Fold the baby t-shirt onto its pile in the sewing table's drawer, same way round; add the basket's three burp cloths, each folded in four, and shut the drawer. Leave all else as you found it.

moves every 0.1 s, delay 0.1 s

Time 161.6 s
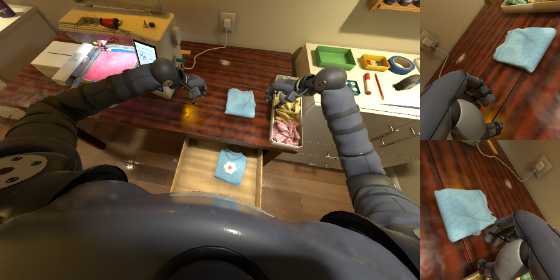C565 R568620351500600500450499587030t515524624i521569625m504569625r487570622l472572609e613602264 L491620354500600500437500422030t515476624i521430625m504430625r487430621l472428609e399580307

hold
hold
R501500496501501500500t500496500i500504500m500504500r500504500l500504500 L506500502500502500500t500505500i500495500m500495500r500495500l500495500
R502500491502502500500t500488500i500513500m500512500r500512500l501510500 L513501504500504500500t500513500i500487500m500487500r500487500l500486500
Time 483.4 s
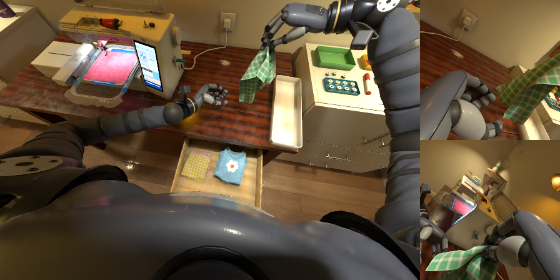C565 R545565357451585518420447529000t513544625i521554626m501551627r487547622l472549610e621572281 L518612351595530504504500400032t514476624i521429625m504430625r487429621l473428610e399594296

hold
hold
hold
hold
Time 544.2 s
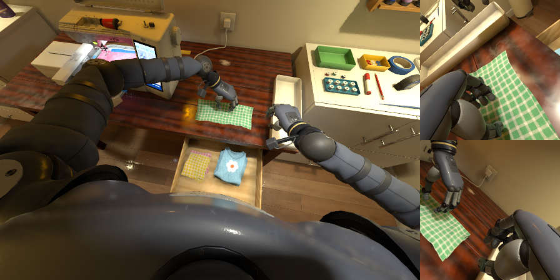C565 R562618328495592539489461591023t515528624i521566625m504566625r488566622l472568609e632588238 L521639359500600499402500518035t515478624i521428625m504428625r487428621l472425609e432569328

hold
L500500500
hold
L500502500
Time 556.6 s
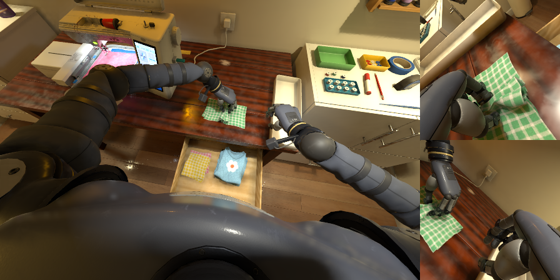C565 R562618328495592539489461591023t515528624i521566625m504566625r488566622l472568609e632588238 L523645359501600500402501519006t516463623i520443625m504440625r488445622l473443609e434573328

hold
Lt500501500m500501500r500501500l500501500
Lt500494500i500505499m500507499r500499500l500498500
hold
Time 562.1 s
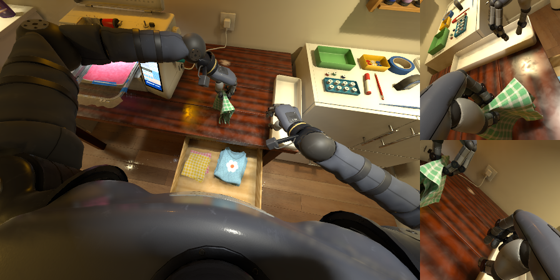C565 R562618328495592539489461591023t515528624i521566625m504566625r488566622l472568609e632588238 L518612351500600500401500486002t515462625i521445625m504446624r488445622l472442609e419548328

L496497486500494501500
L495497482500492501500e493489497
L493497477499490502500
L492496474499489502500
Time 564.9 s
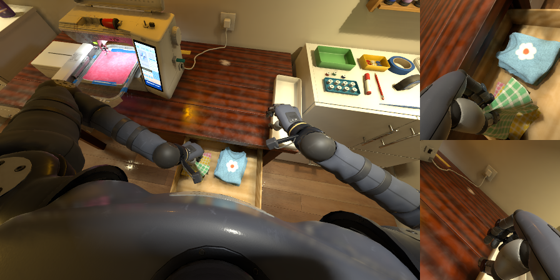C565 R562618328495592539489461591023t515528624i521566625m504566625r488566622l472568609e632588238 L487649292487598485436481425002t515462625i521445625m504446624r488445622l472442609e406575315

L490520477500498500500
L491518477500498500500
L492515478e495519483
L493512481500498500500e492517481
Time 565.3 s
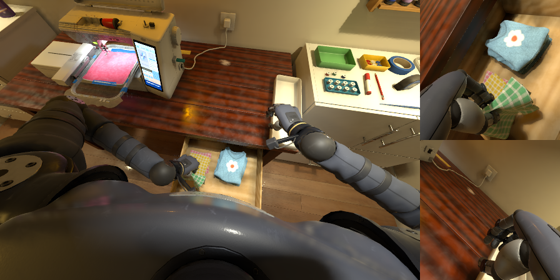C565 R562618328495592539489461591023t515528624i521566625m504566625r488566622l472568609e632588238 L482658282488598485439481423002t515462625i521445625m504446624r488445622l472442609e405584309

L494509486e494513485
L497506490
L499503495
hold
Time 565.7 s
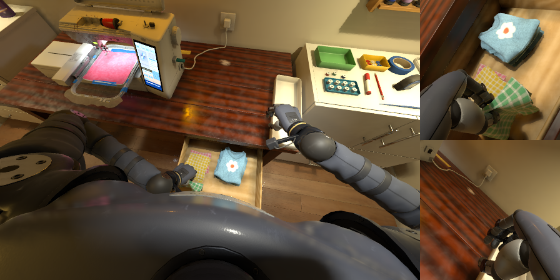C565 R562618328495592539489461591023t515528624i521566625m504566625r488566622l472568609e632588238 L480662275488598485441481422002t515462625i521445625m504446624r488445622l472442609e403590303

hold
hold
hold
hold
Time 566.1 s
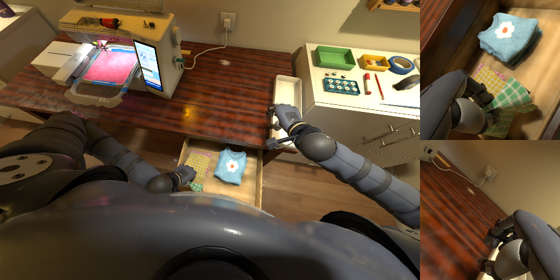C565 R562618328495592539489461591023t515528624i521566625m504566625r488566622l472568609e632588238 L480662275488598485441481422002t515462625i521445625m504446624r488445622l472442609e403590303

hold
hold
hold
hold
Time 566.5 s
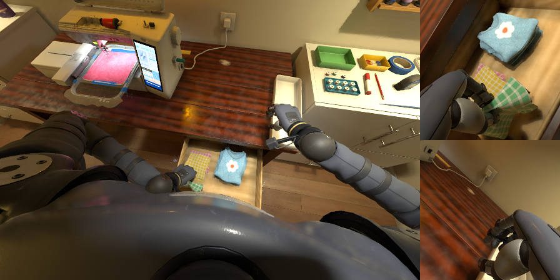C565 R562618328495592539489461591023t515528624i521566625m504566625r488566622l472568609e632588238 L480662275488598484441481422002t515462625i521445625m504446624r488445622l472442609e402590303

hold
hold
hold
hold
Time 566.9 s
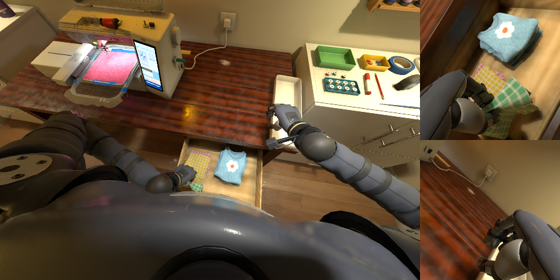C565 R562618328495592539489461591023t515528624i521566625m504566625r488566622l472568609e632588238 L480662275488598484441481422002t515462625i521445625m504446624r488445622l472442609e402590303

hold
hold
L500502500
L500505500
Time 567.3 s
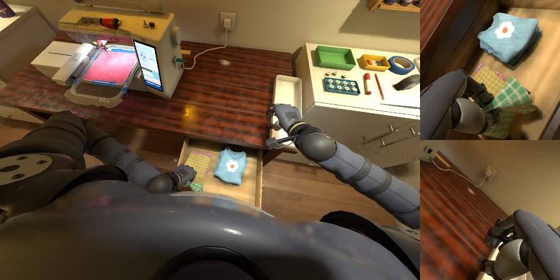C565 R562618328495592539489461591023t515528624i521566625m504566625r488566622l472568609e632588238 L480662275488598484441481422002t515462625i521445625m504446624r488445622l472442609e402590303

L501509501
L502512503
L502514506
L503514508
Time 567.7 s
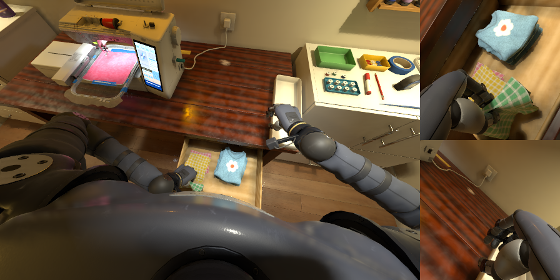C565 R562618328495592539489461591023t515528624i521566625m504566625r488566622l472568609e632588238 L480666276488598485441480422002t515462625i521445625m504446624r488445622l472442609e403591302

L503511512
L504507515
L504505517e505494509
L504504518
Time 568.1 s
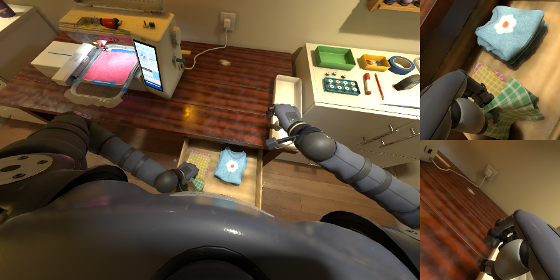C565 R562618328495592539489461591023t515528624i521566625m504566625r488566622l472568609e632588238 L482671281488598484440480422002t515462625i521445625m504446624r488445622l472442609e404591303

L504505518
L505506517
L504507517500499500500
L503509516
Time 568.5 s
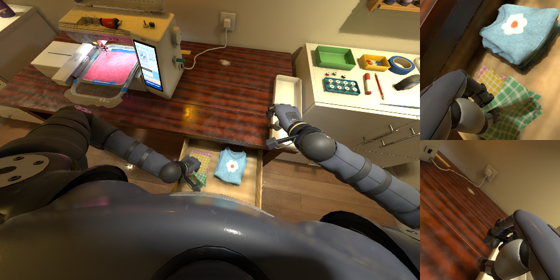C565 R562618328495592539489461591023t515528624i521566625m504566625r488566622l472568609e632588238 L484674289488598484441480422002t515462625i521445625m504446624r488445622l472442609e406589307

L503510515501499499500
L503511514
L503512513e507500504
L503511514501499500500
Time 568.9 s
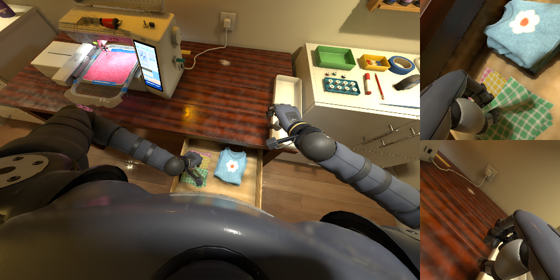C565 R562618328495592539489461591023t515528624i521566625m504566625r488566622l472568609e632588238 L485678295489598485442481421002t515462625i521445625m504446624r488445622l472442609e407589307

L504511515501499499500
L504511514501499499500
L503510514501499499500
L503509514501499499500
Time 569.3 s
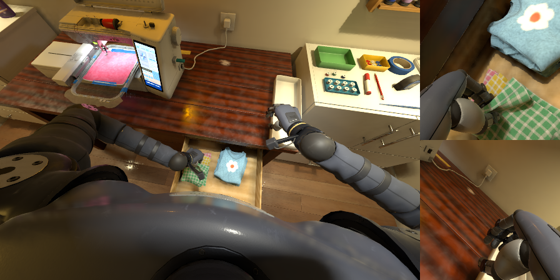C565 R562618328495592539489461591023t515528624i521566625m504566625r488566622l472568609e632588238 L487684302490598486442483420002t515462625i521445625m504446624r488445622l472442609e410590309

L503508513501499499500
L502507511
L502505508501500500500
L502503506
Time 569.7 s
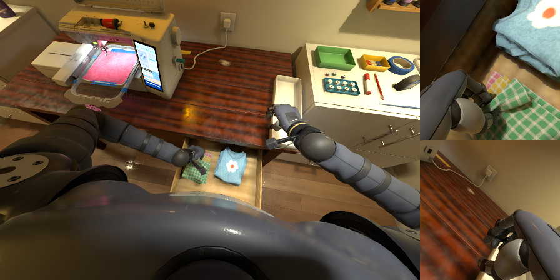C565 R562618328495592539489461591023t515528624i521566625m504566625r488566622l472568609e632588238 L488687308491599487443484419002t515462625i521445625m504446624r488445622l472442609e412591309

L501502503501499499500e503500502
Le501499502
L500500500500500500500
hold
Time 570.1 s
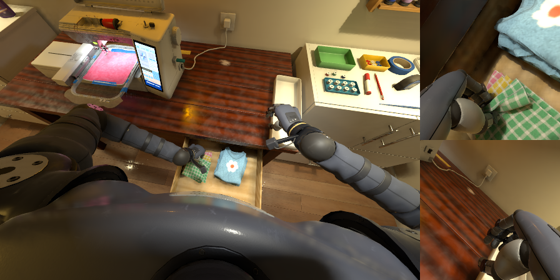C565 R562618328495592539489461591023t515528624i521566625m504566625r488566622l472568609e632588238 L489688309492599488444485419002t515462625i521445625m504446624r488445622l472442609e413591310

hold
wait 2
L500500500501500500500t500502499i500497500m500496501r500497500l500498500
L501500501t500511499i501488500m500486501r500489500l499490500
L501500502502499499500t500516499i501483500m500482501r500491499l500489500
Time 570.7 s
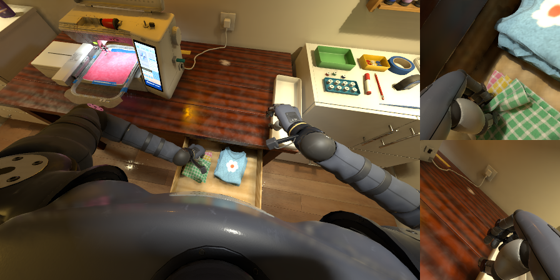C565 R562618328495592539489461591023t515528624i521566625m504566625r488566622l472568609e632588238 L489688309492599488444486419005t515463624i521443625m504444625r488443622l472440609e413591310

L501500502503498498500t500511500i500489500m500489500r500491500l500491500
L502500502503498497500t500504500i500497500m500497500r500495500
L503500504503498497500m500502500
L502501504504498498500t500499500
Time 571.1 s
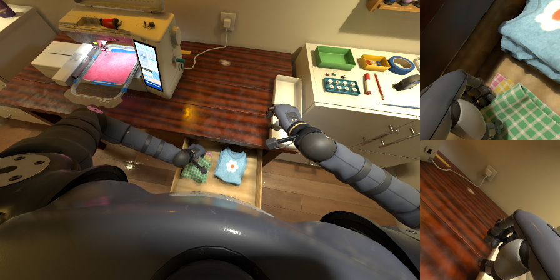C565 R562618328495592539489461591023t515528624i521566625m504566625r488566622l472568609e632588238 L490688311495600492445491417030t515476624i521431625m504430625r488432622l472430609e412592308

L502501504504498498500i500501500
L503500503504498497500
L503500503504498497500
L502500504504498498500
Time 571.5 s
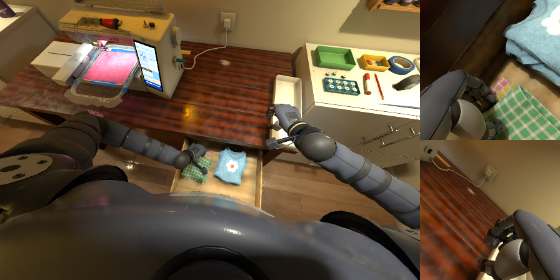C565 R562618328495592539489461591023t515528624i521566625m504566625r488566622l472568609e632588238 L491689312499600498448498415028t515475624i521432625m504432625r488431622l472430609e412595306

L502501504504498498500
L502501503504498497500
L502500504504498497500
L502500504504498498500
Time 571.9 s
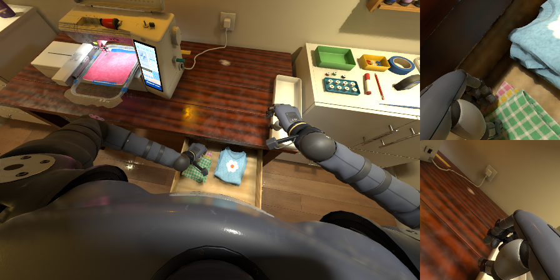C565 R562618328495592539489461591023t515528624i521566625m504566625r488566622l472568609e632588238 L492689314503600504450505413028t515475624i521432625m504432625r488431622l472430609e412597304

L502501503503499499500
L501500502502499499500
hold
L500500500
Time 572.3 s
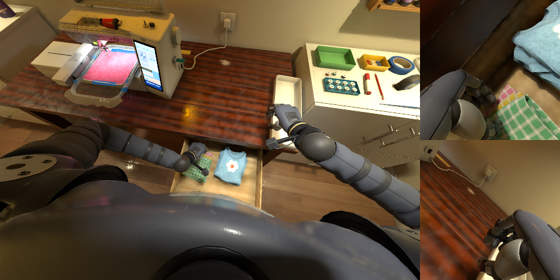C565 R562618328495592539489461591023t515528624i521566625m504566625r488566622l472568609e632588238 L493689316505600508452509413028t515475624i521432625m504432625r488431622l472430609e412598303

hold
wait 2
L499495498
L498490497501501500500
L496484495
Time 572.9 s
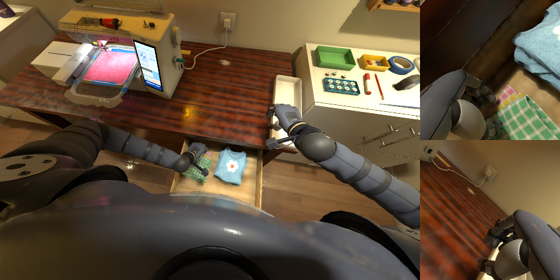C565 R562618328495592539489461591023t515528624i521566625m504566625r488566622l472568609e632588238 L492687315505600508452510413028t515475624i521432625m504432625r488431622l472430609e411598303

L495479492499502500500e490488503
L494475489498503501500e488484505
L493472486498505501500e486483504
L494469486498505501500e485482503
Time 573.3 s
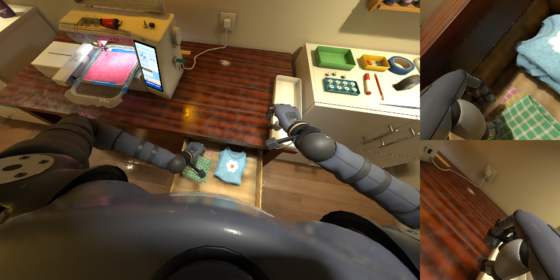C565 R562618328495592539489461591023t515528624i521566625m504566625r488566622l472568609e632588238 L490678311504600507449508415028t515475624i521432625m504432625r488431622l472430609e407593303

L495467489497505502500e487481504
L497466494497505502500e489480505
L499465498498504502500e491480507
L501465500498503501500e493480507
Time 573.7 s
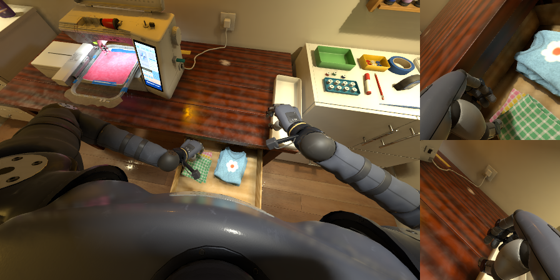C565 R562618328495592539489461591023t515528624i521566625m504566625r488566622l472568609e632588238 L488662307502600503442504418028t515475624i521432625m504432625r488431622l472430609e401585305

L501465501498503501500e494479507
L500464501498503501500e493477507
L500465501498504501500
L501467506499504501500
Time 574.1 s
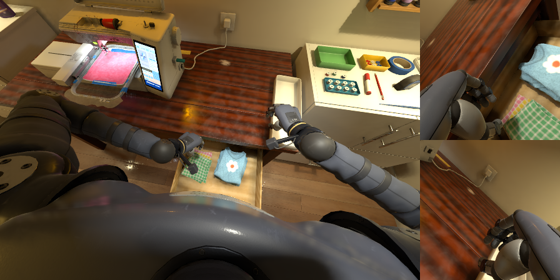C565 R562618328495592539489461591023t515528624i521566625m504566625r488566622l472568609e632588238 L488647307501600500438501421028t515475624i521432625m504432625r488431622l472430609e398575308

L500469513500504501500
L501472521500504500500
L501476526500503500500
L501480530500503500500e497474504
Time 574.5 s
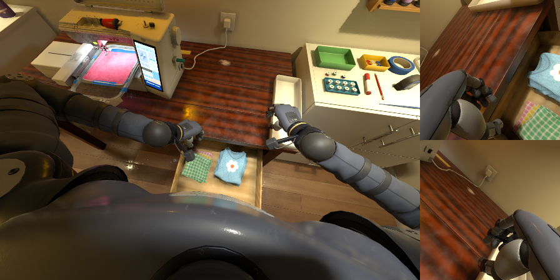C565 R562618328495592539489461591023t515528624i521566625m504566625r488566622l472568609e632588238 L488633314500600500433500425028t515475624i521432625m504432625r488431622l472430609e395565310

L501483530500503500500
L501487528500502500500
L501490523500502500500
L500493518
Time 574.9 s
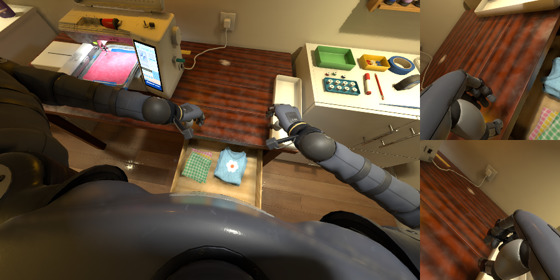C565 R562618328495592539489461591023t515528624i521566625m504566625r488566622l472568609e632588238 L489627327500600500431500428028t515475624i521432625m504432625r488431622l472430609e394556311

L500495513
hold
hold
L500500500
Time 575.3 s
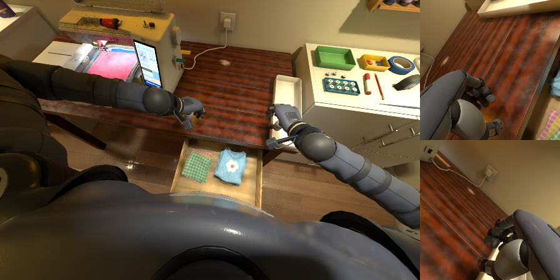C565 R562618328495592539489461591023t515528624i521566625m504566625r488566622l472568609e632588238 L489625331500600500430500429028t515475624i521432625m504432625r488431622l472430609e394553311

hold
B499500500
B492500500
B480500500
B466500500
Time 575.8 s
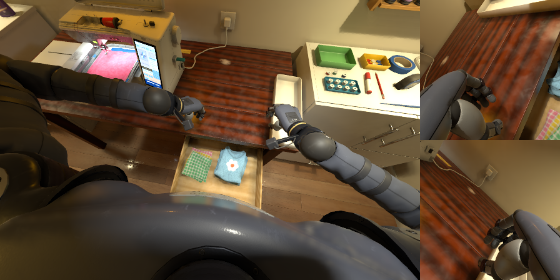C565 R562618328495592538489462592023t515528624i521566625m504566625r488566622l472568609e632588238 L489625331500600500430500429028t515475624i521432625m504432625r488431622l472430609e394553311

B454500500
B446500500
B443500500
B443500500
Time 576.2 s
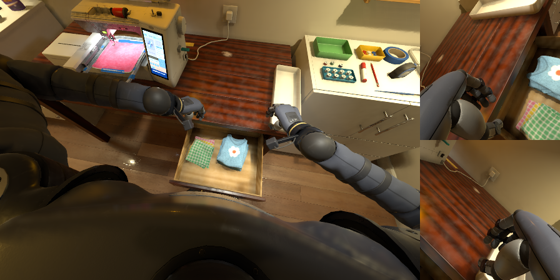C565 R562618328495592539489461591023t515528624i521566625m504566625r488566622l472568609e632588241 L489625331500600500430500429028t515475624i521432625m504432625r488431622l472430609e394553315

B448500500
B456500501
B468500501
B482500500
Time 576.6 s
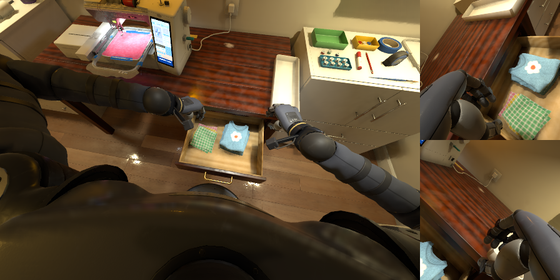C565 R562617329495592539489461591023t515528624i521566625m504566625r488566622l472568609e632588241 L489625332500600501430500428028t515475624i521432625m504432625r488431622l472430609e394553314

hold
hold
R500501502
hold
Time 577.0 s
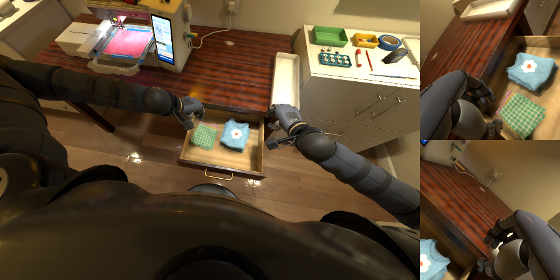C565 R562618328495592538489461591023t515528624i521566625m504566625r488566622l472568609e632588237 L489625331500600500430500428028t515475624i521432625m504432625r488431622l472430609e394553311

hold
hold
hold
R499506499
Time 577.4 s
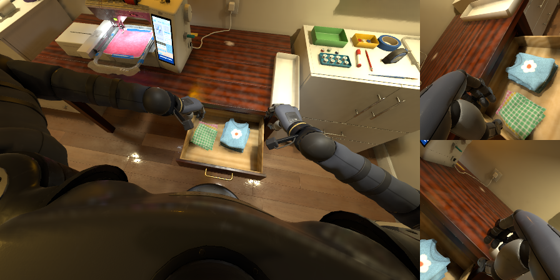C565 R562618328495592539489461591023t515528624i521566625m504566625r488566622l472568609e632588238 L489625331500600500430500428028t515475624i521432625m504432625r488431622l472430609e394553311

R498511496501501500500
R497517494
R496523492502502500500
R495530489502502500500
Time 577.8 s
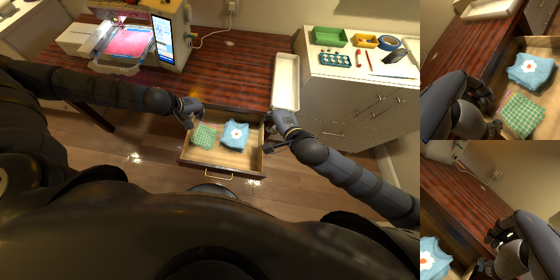C565 R561624327496592540490460591023t515528624i521566625m504566625r488566622l472568609e630590236 L489625331500600500430500429028t515475624i521432625m504432625r488431622l472430609e394553311

R493534486502502500500
R492534483503503500500
R492533481503503500500e486516478
R491532479503503500500e486513478
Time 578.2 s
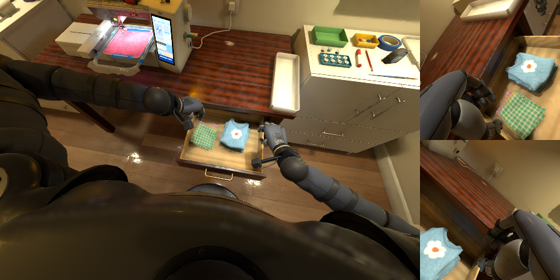C565 R558638320497590544494456590023t515528624i521566625m504566625r488566622l472568609e625598227 L489625331500600500430500429028t515475624i521432625m504432625r488431622l472430609e394553311

R490531477503503500500e484513477
R489528475503503500500e483513475
R488525473504504500500e482512474
R487521470504504500500
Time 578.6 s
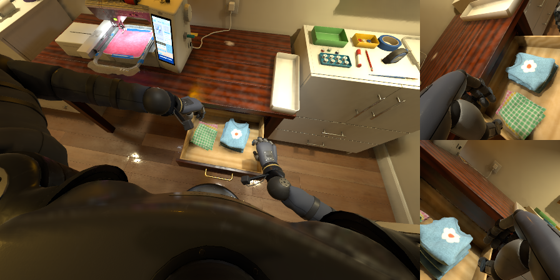C565 R554651310499588548498452588023t515528624i521566625m504566625r488566622l472568609e618604217 L489625331500600500430500428028t515475624i521432625m504432625r488431622l472430609e394553311

R486518468503503500500
R486515467503503500500
R486514466504504500500
R487516466504504500500e485503481
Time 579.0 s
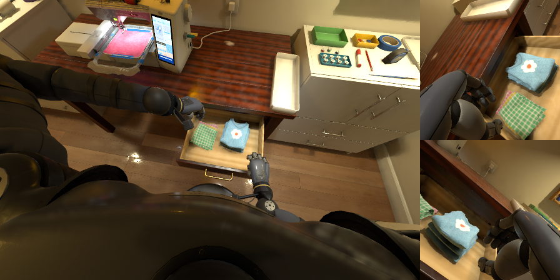C565 R548659295502585553503447585023t515528624i521566625m504566625r488566622l472568609e611607205 L489625331500600500430500429028t515475624i521432625m504432625r488431622l472430609e394553311

R489518467503503500500
R491520468503502500500
R493523470504501499500
R496528477504501499500
